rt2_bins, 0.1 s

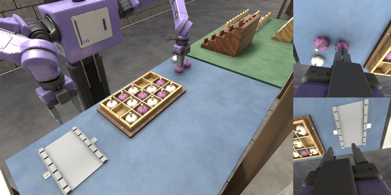R 452 -340 173, 0 0 -100, 1 -100 0, 60. L 434 321 57, 0 0 -100, 2 -100 0, 8. Base. Camera 933 -426 582, -55 51 -66, 71 70 -5

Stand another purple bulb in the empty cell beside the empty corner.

0 128 128 128 128 128 128 92 127 122 141 128 128 128 240 128 128 128
